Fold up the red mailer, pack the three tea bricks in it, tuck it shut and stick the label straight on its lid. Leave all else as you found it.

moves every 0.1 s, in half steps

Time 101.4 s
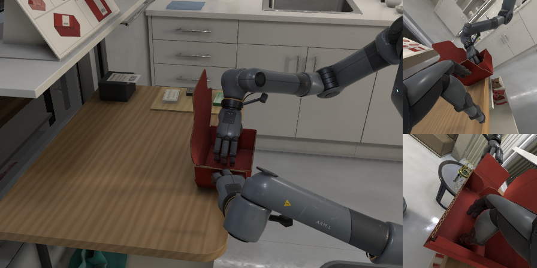C532 R523678508499600501473501404052t517512624i527581625m506582625r484581621e606646568 L518667439493587548511549413096t517513622i529397625m506393625r482394621e607646381

Li500499500m500499500r500501500
Ri500505500 L494494511499506498500t500497501m500501500r500502500
Rm500498500 L490486528497514500500t500489503i500504501m500504500r500505500
Rm500499500 L486480539497518500500t500481504i499510502m500507500
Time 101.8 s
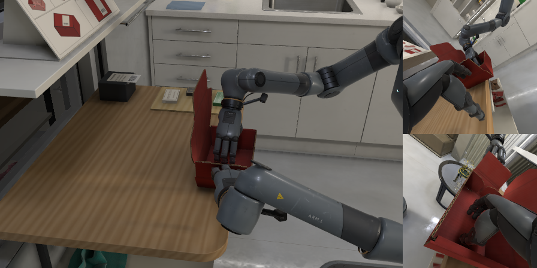C532 R523678508500600501473501404051t517512624i527582625m506579625r484581621e606646568 L517666442496588548507548412096t517509623i529398625m506395625r482396621e603645382

L487480543496520498500t501469504i499518503m500511501r500505500
Ri500504500 L487482543494518500500t501476502i499514501m500509500
Rm500499500 L492484542496516501500t501483500i499511500m500507500r500505500
Rm500500501 L496488541497512500500i500505499e471488515
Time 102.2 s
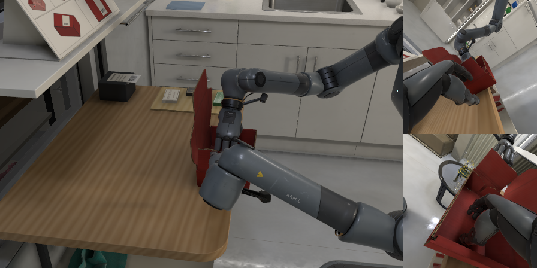C532 R523678508500600501473501404051t517512624i527582624m506579624r484581621e606646568 L516661452503589545494545411049t518478627i527418627m506408625r483403621e594642387

Ri500503500 L497490540499510498500t500492498i500506499m500504500r500505500e475490514
L499492538499510498500t500497498i500503499
Rm500501501 L500494540498508501500t499505497i500506498m500517499r502520500
Ri500503501 L500498537498506501500t499510499i500502499m500516499r501516500
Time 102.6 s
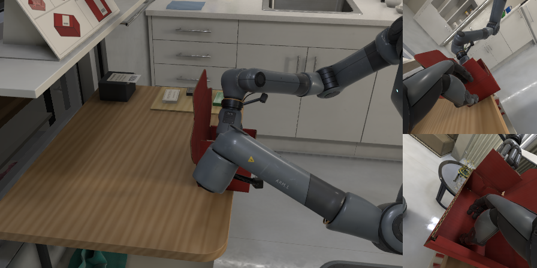C532 R523678508499600501473501404051t517512624i527582624m506579624r484581621e606646568 L516659460506590543488544411038t518477624i526424625m506420625r484416621e589641390

Rm500502501 L503502537500504500500i500499499
Ri500502501 L503506537t499508500i500495500m500501499r500499500
Rm500502500 L503510537i500495500m500496500r500497500
Rm500503500 L503514534497500500500t500505499i501494500m500493500
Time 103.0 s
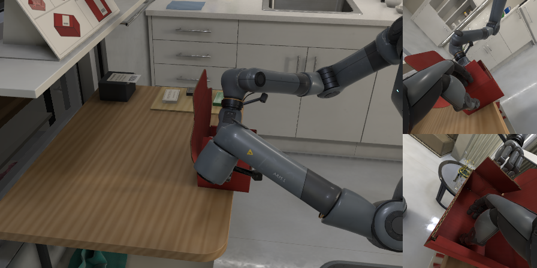C532 R523678508500600501473501404052t517512624i527581625m506580625r484581621e606646568 L517660467506590543487544411045t516486624i526425624m506424624r484419621e588642393

Ri500502500 L503518534t500501500i501492501m500494501
Ri500502500 L502520530497500500500t500503500i501488501m500494501r500498500
L500518521t500499500i501493500m500499500r500501500
L496516514497500500500t500503500i500495500m500496500r500498500
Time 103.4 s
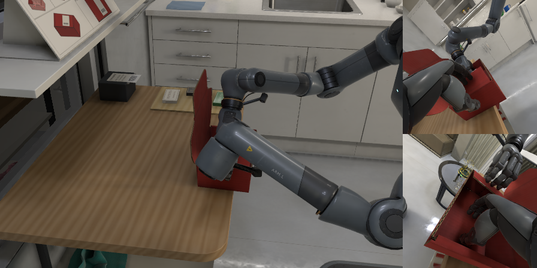C532 R523678508500600501473501404053t517512624i527582625m506582624r484581621e606646568 L518663473506591542486542410053t516488624i527415625m506420624r484418621e587643395

L495516510t500501500i500502500r500499500
Ri500501501 L497516508496500501500t500502500i500502500m500495501
L498518510493500501500t501500500i500500499m500498501
Ri500500501 L498522513483500502500t500499500i500500499
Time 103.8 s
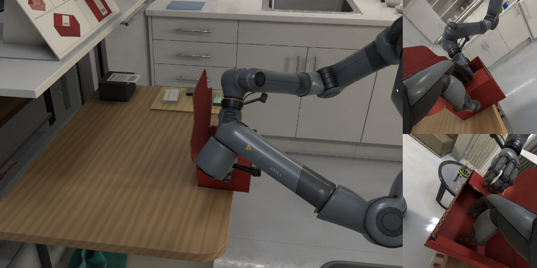C532 R523678508500600501473501404053t517512624i527582625m506582625r484581621e606646568 L518666475506592538486538409057t517489624i527416624m506415625r484417621e587643397

Rm500500501 L498526513473500503500i500501500r500501500
Rm500499500 L498526513467500505500t500499500r500505500
L499526508470500505500t500493500i500505501m500502500
L498524504473500505500i500504500
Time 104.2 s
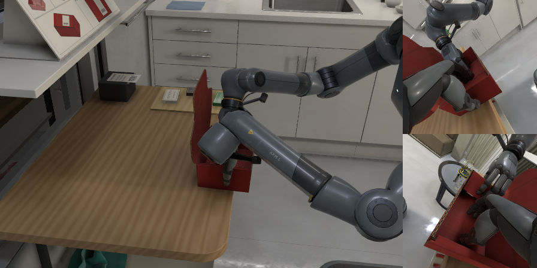C532 R523678508500600501473501404052t517512624i527582625m506582625r484581621e606646568 L518671476502599517485517403051t517485624i527418625m506416625r485421621e584640398

Ri500500499 L498520501474500504500i500504500m500503500r500501500
L498514501483500502500t500495499i500504499m500504499r500501500
Li500504500m500504499
Lt500496500i500504500m500504500
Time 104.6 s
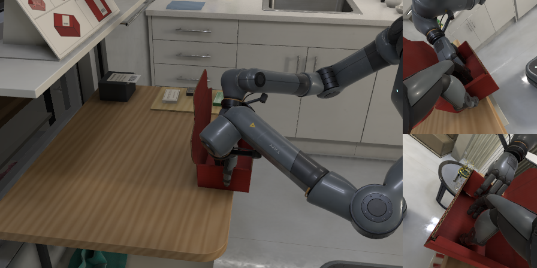C532 R523679508500600501473501404052t517512624i527582624m506581624r484581621e606646568 L518673476501600507485507401042t517480623i526422624m506420624r485422621e582639399

Ri500499501 Li500504500
Lt501497500i500504500m500503500r500501500
Rm500500501 Lt501496499i500505500m500503500
L497504500496500501500
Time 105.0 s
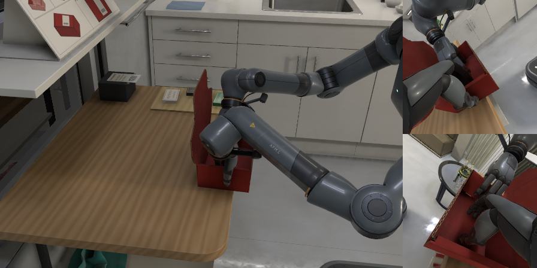C532 R523678508500600501473501404052t517512624i527581625m506581624r484581621e606646568 L518673476501600506485506401039t517479623i526424625m506422625r485423621e582639399

L498508501489500502500t500494499i500505500m500503500r500501500
Ri500499501 L497508503486500502500t500494499i500505499
L498508501486500502500t500493499i500505499m500503499r500501500
Rm500501501 L497510500487500501500t501492499i500505499m500503499r500501500
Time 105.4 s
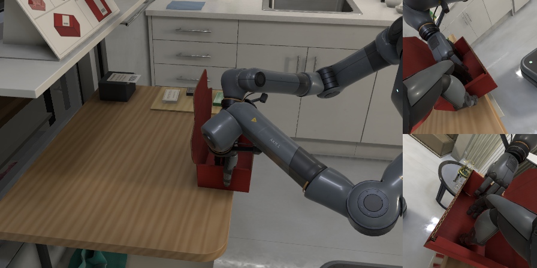C532 R523678508500600501473501404052t517512624i527581625m506581625r484581621e606646568 L518674475499600496485496401033t516476623i526428624m506426624r485423621e580637400

L497508500492500499500t501491499i500505500m500503500r500502500
Ri500499500 L497506497497500500500t501491499i500505500m500503500
L497504497503500500500t501489498i500506500m500503500r500502500
L498504494507500499500t501489497i500507498m500504499r500502500
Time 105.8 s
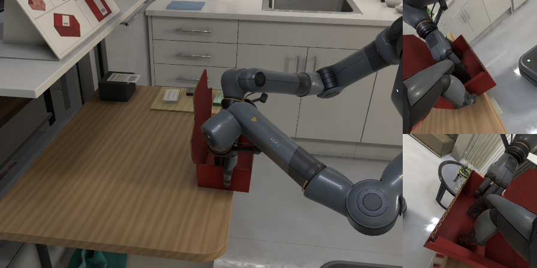C532 R523678508500600501473501404051t517512624i527581625m506580625r484581621e606646568 L518675475499600494485494401026t517472623i526430625m506428624r485425621e580637400

Rm500502500 L498504494510500499500t501488497i499508498m500505499r500502500
L498502494514500498500t501488497i499508498r500502500
L496500493519500497500i499509498m500504499r500502500
L495500491520500496500t502488497m500504499r500503500
